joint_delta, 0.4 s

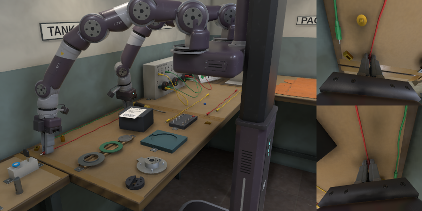R joints -34 89 -7 70 -15 35 138, 462 42 14, 0 -17 -98, 100 -2 1, 9. L joints 35 82 13 49 -16 31 68, 471 511 14, 0 17 -99, -100 1 0, 9. Torso joints 839. Base. Camera -334 1011 468, 51 -80 -32, -85 -53 -2

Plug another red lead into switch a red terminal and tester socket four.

R495409507577499504490491 L496388533588494490502491 B500500500
